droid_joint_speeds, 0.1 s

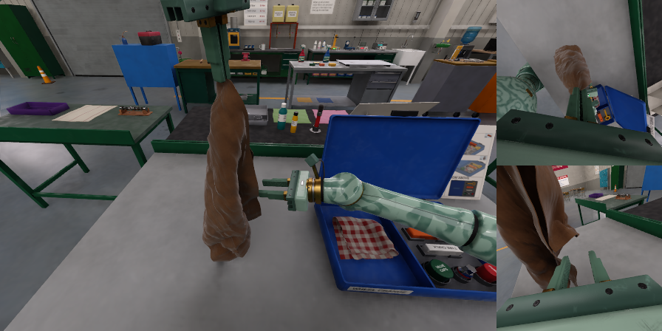R joints 72 43 -84 101 -53 22 -71, 511 -15 214, 25 93 -26, 97 -26 0, 36. L joints 133 18 -86 74 -115 136 66, 466 74 522, 14 -6 -99, 81 -57 15, 2. Torso joints 354. Base. Head 4 38. Camera 146 6 582, 78 6 -62, 7 -100 0

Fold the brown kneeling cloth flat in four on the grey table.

[0.58, 0.05, -0.85, 0.36, -0.05, -1.05, 0.93, 0.68, 0.00, 0.00, 0.00, 0.01, 0.00, 0.00, 0.01, 1.00, 0.000, 0.000, 0.000, 0.00, 0.00, 0.00]
